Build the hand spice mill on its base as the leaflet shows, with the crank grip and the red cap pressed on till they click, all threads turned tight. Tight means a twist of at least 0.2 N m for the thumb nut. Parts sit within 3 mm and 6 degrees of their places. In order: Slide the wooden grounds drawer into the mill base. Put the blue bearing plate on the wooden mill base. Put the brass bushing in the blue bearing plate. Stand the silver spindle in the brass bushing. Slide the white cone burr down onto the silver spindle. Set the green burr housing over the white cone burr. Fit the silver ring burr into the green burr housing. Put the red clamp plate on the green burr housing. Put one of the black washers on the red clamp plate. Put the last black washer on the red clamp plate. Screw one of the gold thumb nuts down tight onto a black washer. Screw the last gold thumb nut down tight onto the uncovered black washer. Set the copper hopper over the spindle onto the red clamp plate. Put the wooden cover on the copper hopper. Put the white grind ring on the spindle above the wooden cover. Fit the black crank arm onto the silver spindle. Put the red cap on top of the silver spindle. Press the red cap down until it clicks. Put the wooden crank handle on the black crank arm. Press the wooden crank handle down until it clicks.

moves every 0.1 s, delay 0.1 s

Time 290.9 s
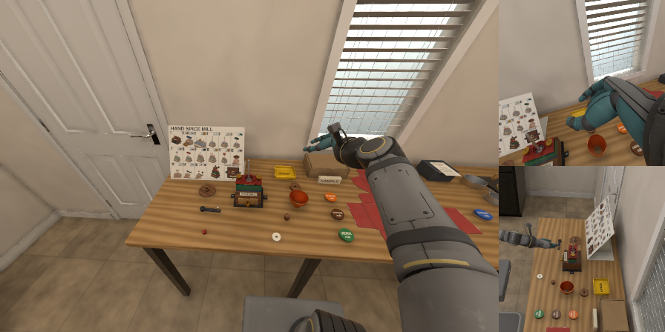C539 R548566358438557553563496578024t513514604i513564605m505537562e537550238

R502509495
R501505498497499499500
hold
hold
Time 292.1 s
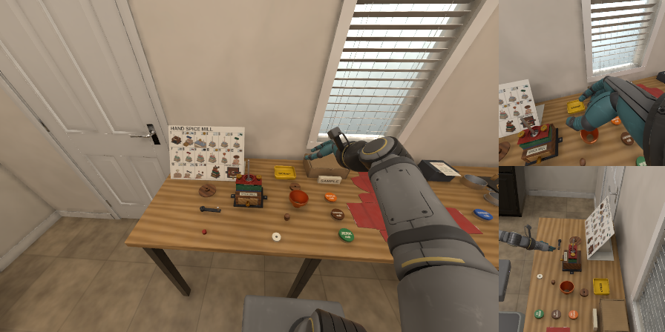C539 R548571355439564547561500580025t513514605i513565606m505536563e537550238

Rt500479498i505519498m499544537
Rt500484498m501547523
Ri503507498m501530506
Rm501515499
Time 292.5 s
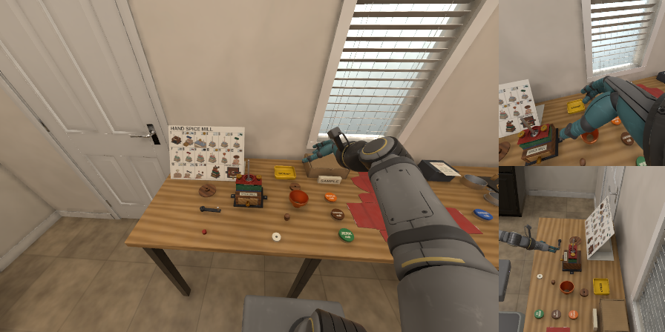C539 R548571355439564547561500580075t513493604i518586605m504574605e537550238

Rm501506500
Ri501501500
Rm500501500
hold
hold
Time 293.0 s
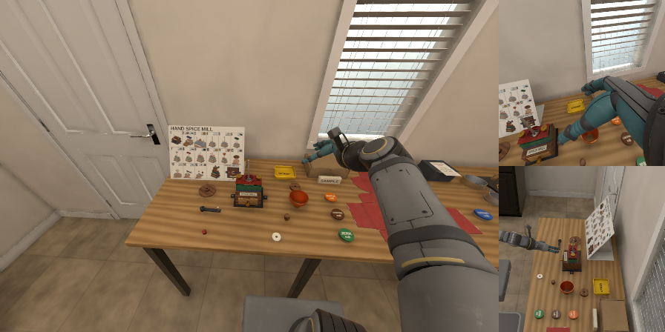C539 R548571355439564547561500580081t512489603i520589604m505589605e537550238

B500501500
B500509500
B500522500
B500537500
B500550500
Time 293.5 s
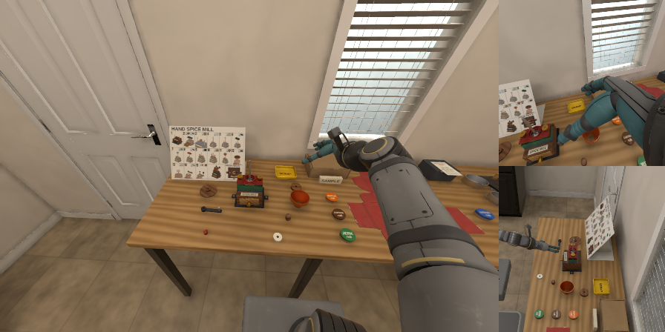C539 R543573359439563547562501579081t512489603i520589604m505589605e529553242

B500559500
B500564500
B500565500
B500561500
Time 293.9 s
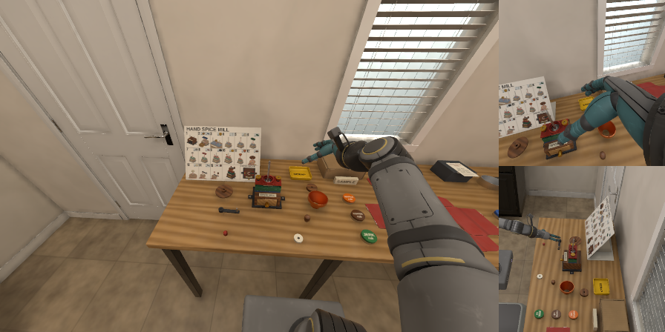C539 R538574358439564547561500580081t512489603i520589604m505589605e527553241

B500554500
B500543500
B500529500
B500513500
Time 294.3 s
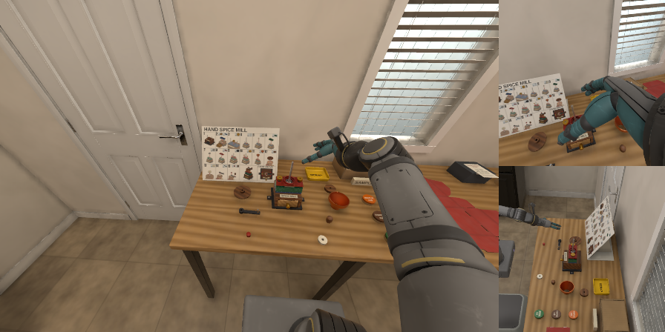C539 R545572355439564546560500580081t512489603i520589604m505589605e534552238

hold
hold
hold
hold
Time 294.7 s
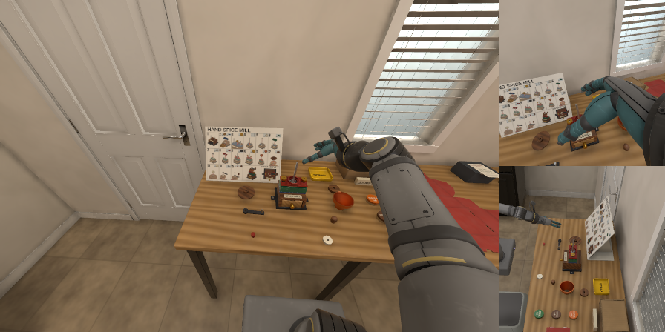C539 R545571357439564547561500579081t512489603i520589604m505589605e532551240

hold
hold
R508508505499497495500t500502501i500495501m500497500
R516517510499493490500t500508501i500489501m500492500
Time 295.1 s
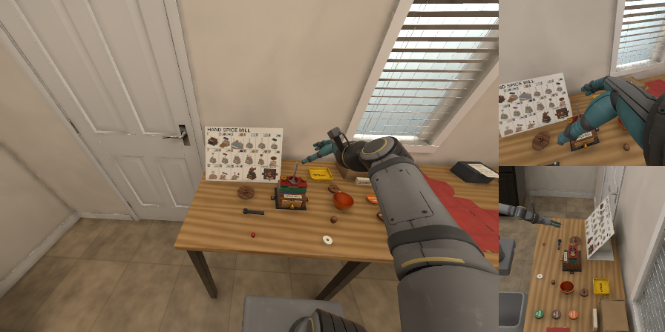C539 R544571357439564547561500579081t512489603i520589604m505589605e532551240

R526525516498490485500t500511501i500485501m500488500
R532530519498488482500t500512501i500488500m500488500
R535532521498487479500i500488500m500488500
R536532522498486478500t500506499i500488500m500488500
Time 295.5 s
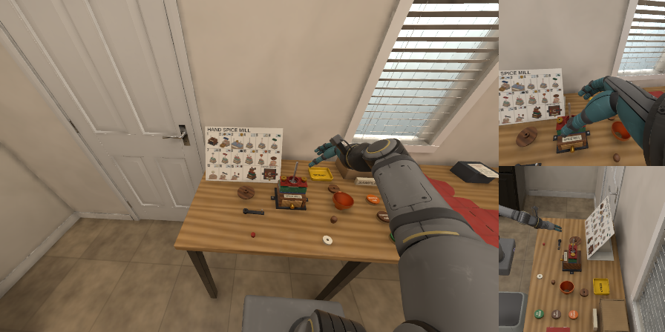C539 R552578361445573540552493585060t513502606i520573605m505576605e535549245

R536532522498486478500t500504498i500488500m500488500
R537532522498486478500t500507499m500488500
R537532522498486479500t500510500i500494500m500495500
R537532522498485479500t500512500m500495500
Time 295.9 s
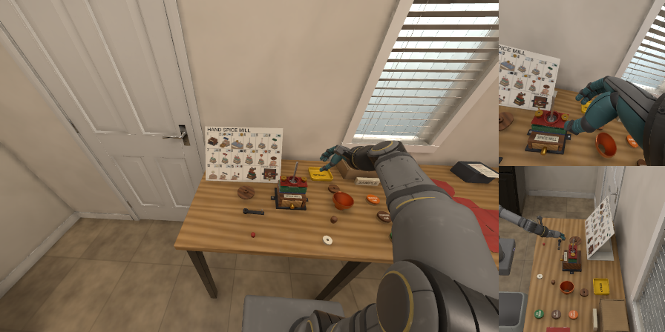C539 R563588367457585531537485592039t513509604i520560605m505561605e539548257

R537532522498486478500t500511500m500496500
R536532522498486478500t501509499i499494499m500493499
R536533521498486478500t500501500i500499500m500498500
R535533521498486478500t500504499i500498499m500498499
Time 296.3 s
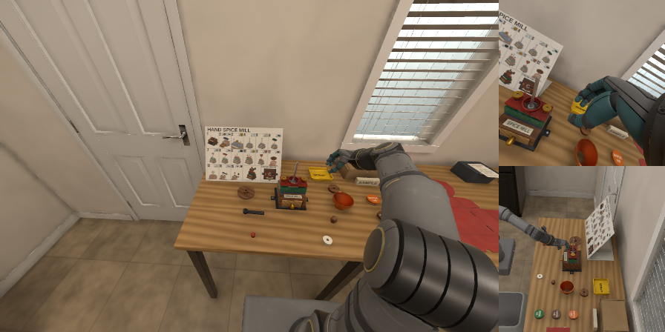C539 R574598373474594523518481596022t513521604i520555605m505556605e543549269

R534535520498486478500t500501500i501502500m500502500
R534535520499486478500t500501500i500502500
R533537519498486479500
R532538518498486479500
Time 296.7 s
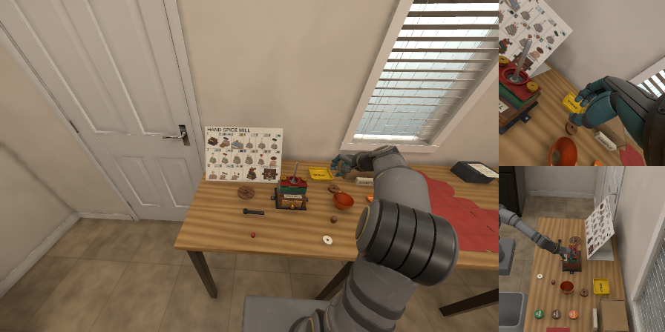C539 R585609379492598519499481598022t513522604i520556605m505557605e547553280

R530540518498486479500
R529541517498486478500
R526543516498485478500
R524545514498486478500
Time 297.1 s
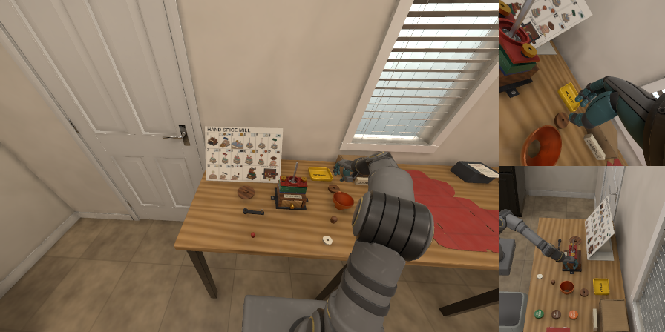C539 R595621384512598517481486597023t513522604i520557605m505557605e552558289

R520548512498485478500
R517549509499486479500
R511546506499487480500
R507540504499489483500
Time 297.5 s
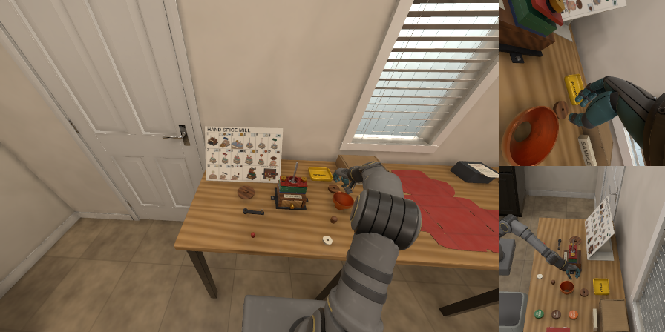C539 R602635388531594518464494593023t513522604i520557605m505557605e557564296

R503528502
R501516501499496493500
hold
hold
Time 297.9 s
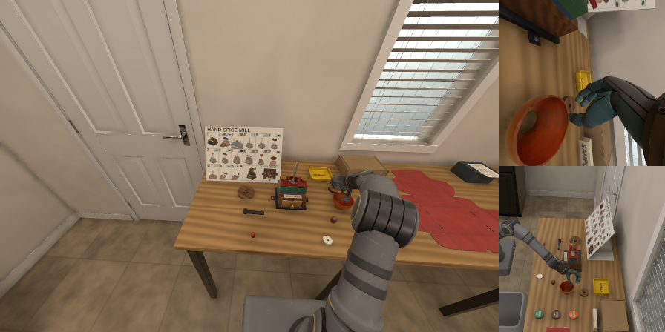C539 R603643389541589520456500590023t513522604i520557605m505557605e559567298

R500500500500500500500
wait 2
R497504498t500502500i500498500m500498500
R494509496t500504500i500496500m500496500
R492513495
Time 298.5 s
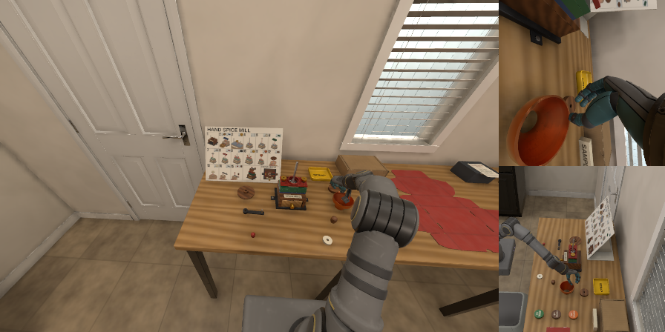C539 R603644388541589520456500590021t513523604i520556605m505556605e559567298

R492515496t500504500i500496500m500496500
R495514497t500503500i500496500m500496500
R497512498t500503500i500496500m500496500
R499508499t500503500i500496500m500496500
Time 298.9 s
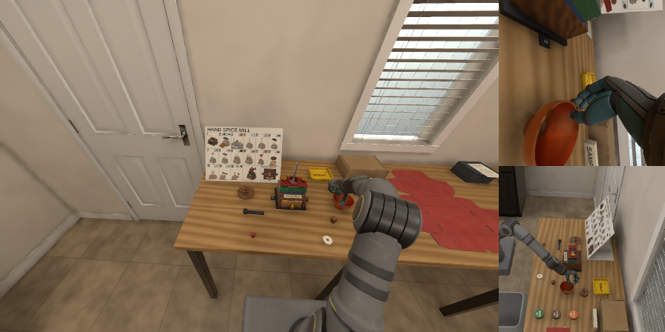C539 R601648387541589520456500590012t513527604i520551605m505551605e560567297

R499505500t500503500i500496500m500496500
Rt499503500i500496500m500496500
R500501500t499504500i500495500m500496500
Rt500504500i500495500m500496500
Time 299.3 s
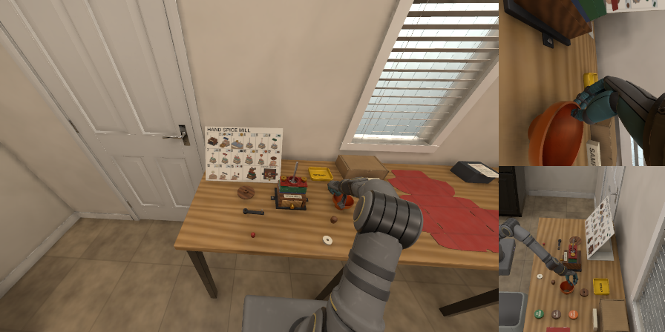C539 R600650387541589520456500590003t513530604i520546605m505546605e561567297

Rt500502500m500496500
Rt502514494i498493496m499494496
Rt504530483i496487492m499487491
Rt507539473i495482489m498483487
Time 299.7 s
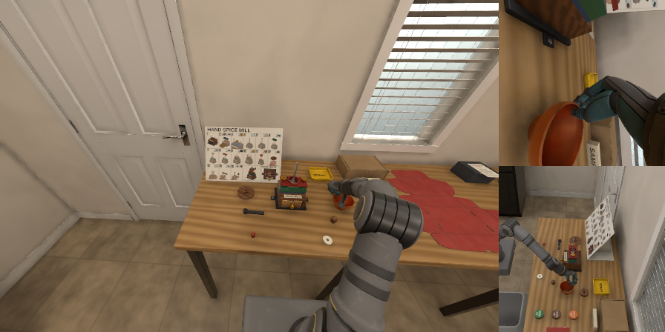C539 R601650387541589520456500590000t513533604i520543605m505544605e561567297

Rt506537475
Rm499482488
Ri494481489
R500498500
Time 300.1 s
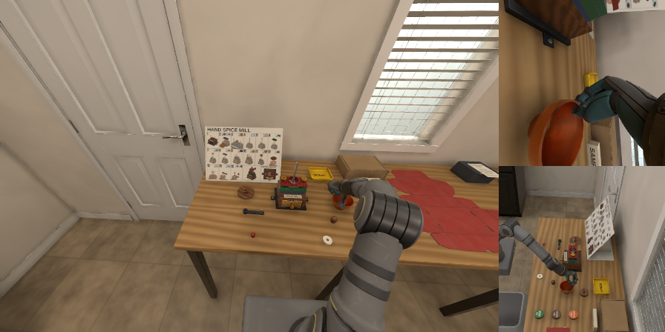C539 R601650387541589520456500590000t513534603i520543605m505544604e561568297

R500491500500499500500
R498482500
R493468501500498500500
R487456502500497500500
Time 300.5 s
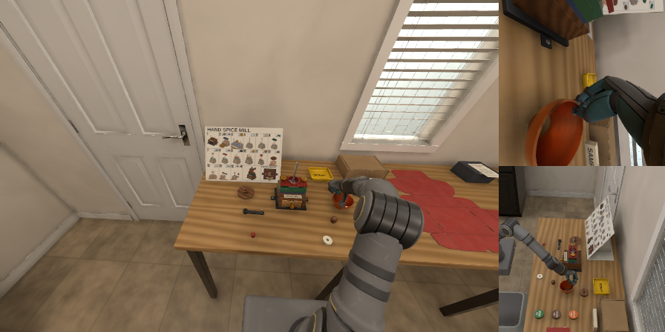C539 R600648387541589520456500590000t513534603i520543605m505543604e560567297

R477446503499495500500
R469441505499494499500
R461440506498494499500
R457440507498494499500
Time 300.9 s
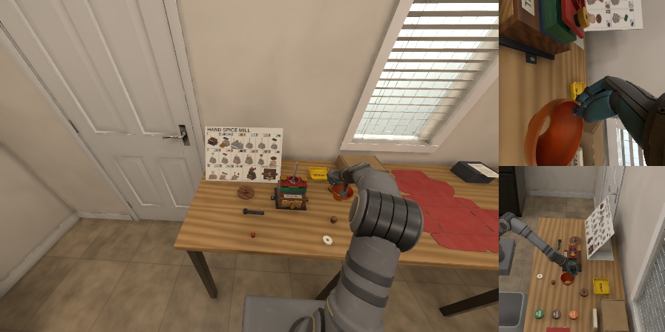C539 R594632388540589522451500587000t513534603i520543605m505543604e554562294

R453442507498494499500
R451444507498494499500
R449445507499494499500
R448447508499494499500
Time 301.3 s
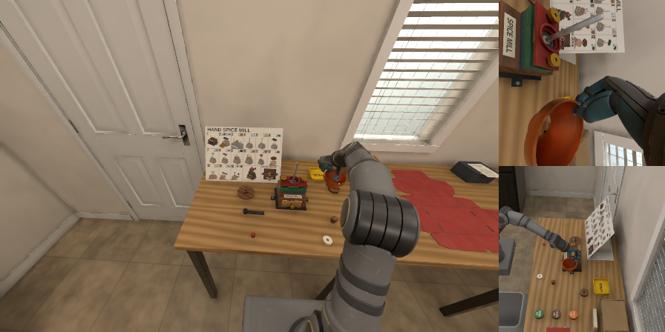C539 R580615391539589523446503584000t513534603i520543605m505543604e547557290

R447448508499494499500
R445450509498494499500
R443452509498494499500m498484489
R443454509498494499500
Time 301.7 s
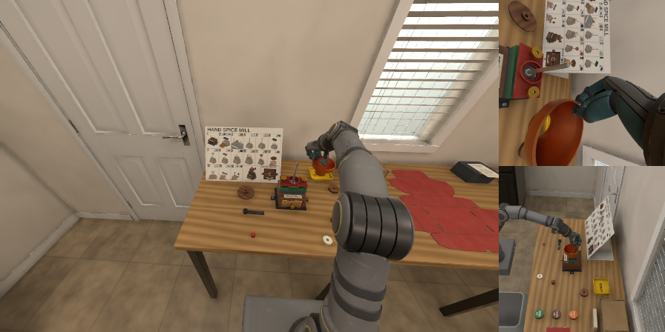C539 R563600393539589524441504580000t513534603i520543605m505543604e542556287

R444459509499494499500
R446465508499494500500
R455478507
R465489505500496500500
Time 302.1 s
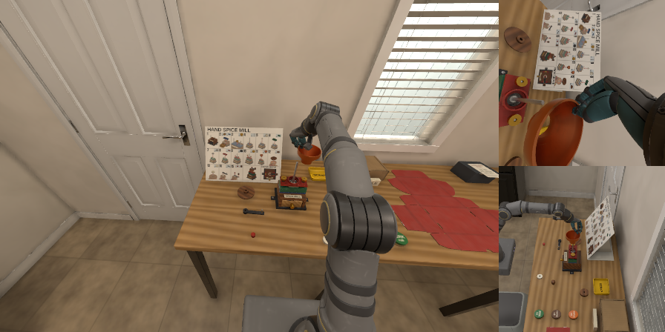C539 R547587396538589525436506576000t513534603i520543605m506543604e538556289

R479498503
hold
hold
hold
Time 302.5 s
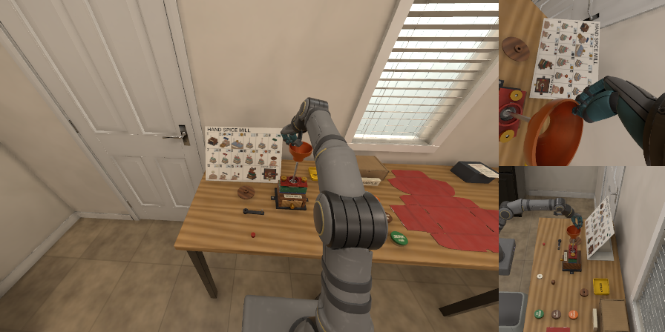C539 R540586397537589526434506575000t513534603i520543605m506543604e536557291

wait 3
R503504502498500500500
R505510504496501500500
R505521504e497505508
R504530503e496502503
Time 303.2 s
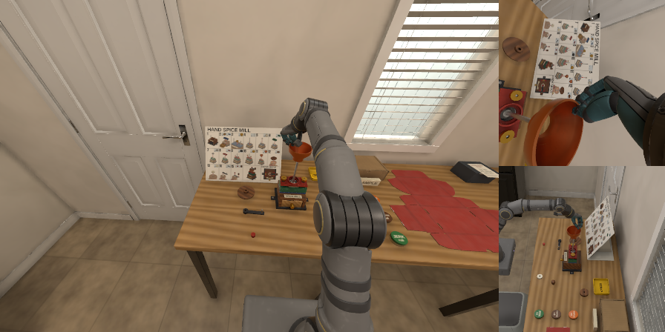C539 R540587398537589526434506575000t513534603i520543605m506543604e536558292

R502540501
R501547500
R501550500
R500549499
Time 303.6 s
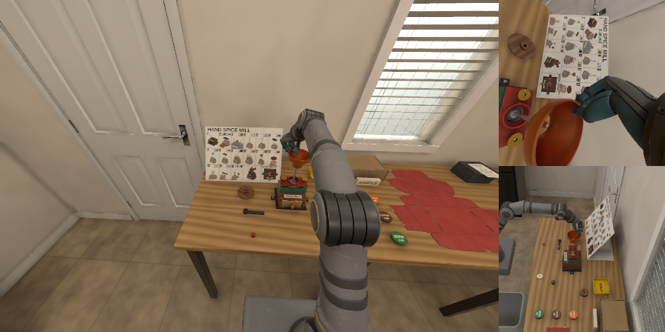C539 R541598398537590523434508575000t513534603i520543605m506543604e535558292

R500542499
R501533499
R501521499
hold
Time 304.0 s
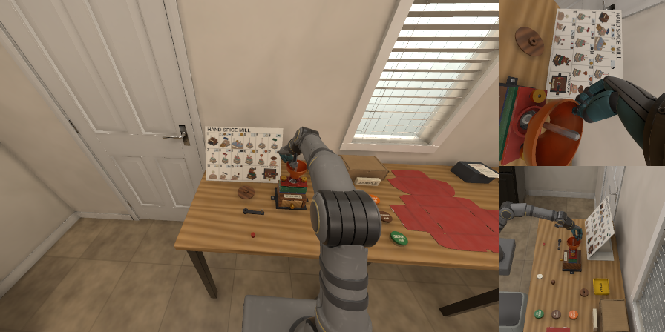C539 R540612398537590523434508575000t513534603i520543605m506543604e535558292

hold
hold
hold
Rt504536475m498484490
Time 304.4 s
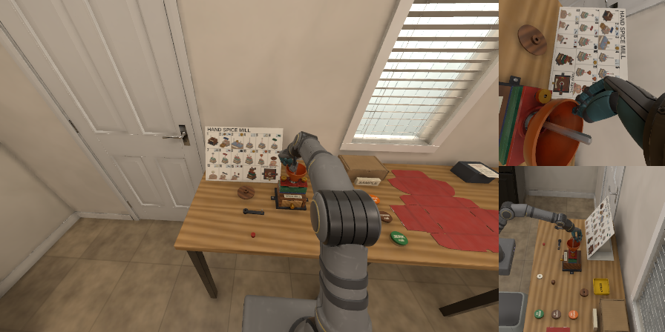C539 R541614398537590523434508575000t513534603i520543605m506543604e535558292

hold
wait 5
R500501500
R500503499
R500505499499499500500
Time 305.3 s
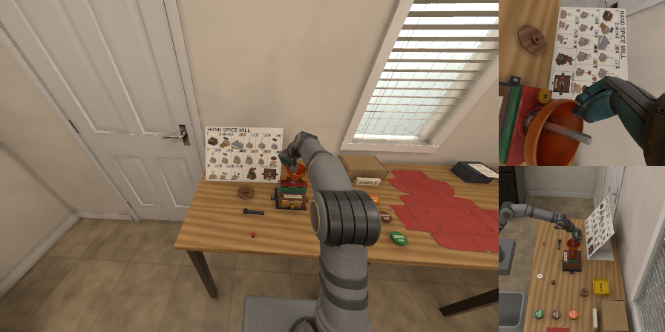C539 R541614398537590523434508575000t513534603i520544605m505543604e535558292

R500505499
R501505499
R501506499
R501506499
